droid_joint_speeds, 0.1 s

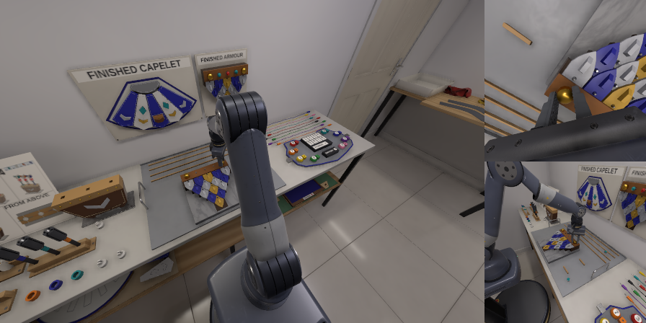R joints 8 43 75 1 62 -60, 563 -67 83, 0 1 -100, -79 61 1, 26. Torso joints 468. Base. Camera 12 115 675, 61 -33 -72, -48 -88 0

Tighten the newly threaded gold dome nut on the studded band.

[-0.01, 0.01, -0.02, -0.02, 0.02, 2.15, 0.85, 0.000, 0.000, 0.000, 0.00]
